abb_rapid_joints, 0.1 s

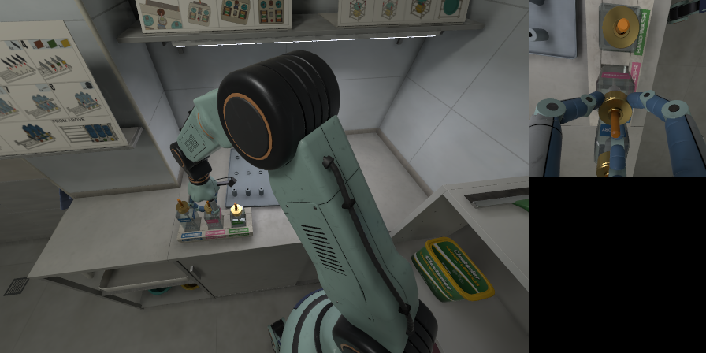R joints -25 31 100 0 46 -114, 448 224 973, -4 2 -100, -76 65 5, 32, tips 0 -26 145, 19 10 146, -22 12 145. Torso joints 312. Base. Camera 41 182 1561, 61 -24 -76, -37 -93 0
MoveAbsJ [-25.3,31.0,100.0,0.1,46.0,-114.0], vmax, fine, tool0;
g_MoveTo 32.2;
Set_thumb [0.0,-26.1,145.4];
Set_index [19.0,10.2,145.7];
Set_middle [-21.6,12.0,145.2];
Set_torso [312.2];
Set_base [0.0,0.0,0.0];

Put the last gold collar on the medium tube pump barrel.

MoveAbsJ [-25.0,31.3,99.9,0.6,46.1,-114.6], vmax, fine, tool0;
g_MoveTo 17.2;
Set_thumb [0.0,6.6,126.6];
Set_index [-14.7,-11.8,119.9];
Set_middle [12.2,-13.1,118.4];
Set_base [-0.1,0.2,0.0];
